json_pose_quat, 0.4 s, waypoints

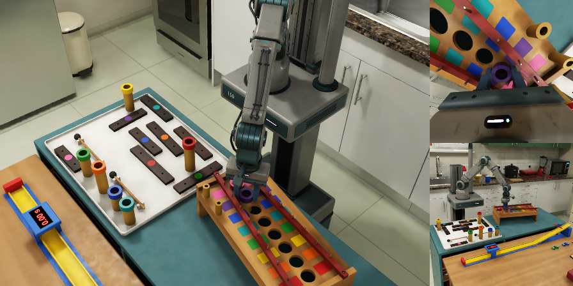R 470 321 138, 0 0 -100, 55 -84 0, 41. Base. Camera 1128 944 1181, -48 -55 -68, -75 66 0
{"arm": {"position": [0.470, 0.321, 0.138], "rotation": [0.002, 0.959, 0.284, 0.000], "gripper": 0.041}, "base": [0.000, 0.000, 0.000]}

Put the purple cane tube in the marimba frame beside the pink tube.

{"arm": {"position": [0.471, 0.320, 0.138], "gripper": 0.053}}
